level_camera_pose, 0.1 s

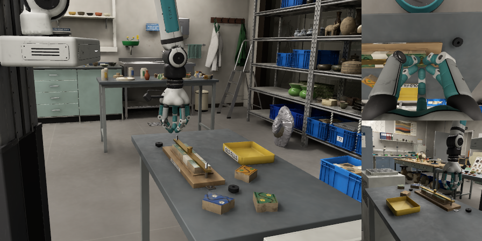R -19 294 1118, 0 100 1, 61 0 80, 19, tips 0 -19 144, 16 -5 143, 10 14 143, -9 13 143, -16 -5 143. Base. Camera 397, 0 23 97, 100 -2 0
R495574529500600501561500580019t500500500i500500500m500500500r500500500l500500500 B500500500

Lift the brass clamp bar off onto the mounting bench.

R503574517500600500585500553034t500494503i507497504m505506503r495508503l493498504
